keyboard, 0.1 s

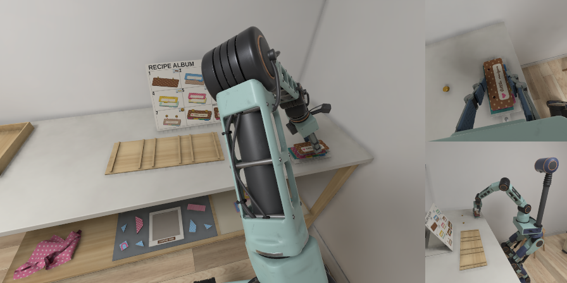R 395 519 557, 56 82 13, 22 0 -97, 55. Base. Camera 580, 0 68 74, 100 0 0

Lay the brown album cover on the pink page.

> a1 f2 x6
